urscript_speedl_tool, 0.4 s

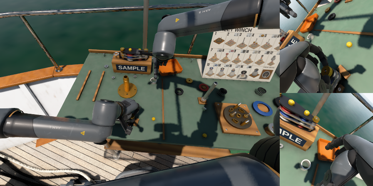R 92 447 481, 0 100 0, 26 0 97, 71, tips 17 -13 122, 29 105 124, 6 44 75, -13 40 67. L -41 550 263, -3 100 1, -57 -1 -82, 7, tips 16 -30 107, 25 -63 109, 6 -44 69, -13 -40 61. Base. Head -10 54. Camera 610, 0 81 59, 100 0 0

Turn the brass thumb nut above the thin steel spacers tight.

speedl(in_tool([0.000, 0.000, 0.000, 0.00, 0.00, 0.00]), a=5) # right
rq_move(67) # right
set_thumb([0.000, 0.000, 0.000]) # right
set_index([0.000, 0.000, 0.000]) # right
set_middle([0.000, 0.000, 0.000]) # right
set_ring([0.000, 0.000, 0.000]) # right
speedl(in_tool([0.001, -0.003, -0.007, 0.02, 0.00, 1.43]), a=5) # left
rq_move(255) # left
set_thumb([-0.011, 0.043, 0.021]) # left
set_index([0.001, -0.044, 0.025]) # left
set_middle([0.000, 0.000, -0.001]) # left
set_ring([0.000, 0.000, 0.000]) # left
set_base([0.000, 0.000, 0.000])
set_head([0.00, 0.00])
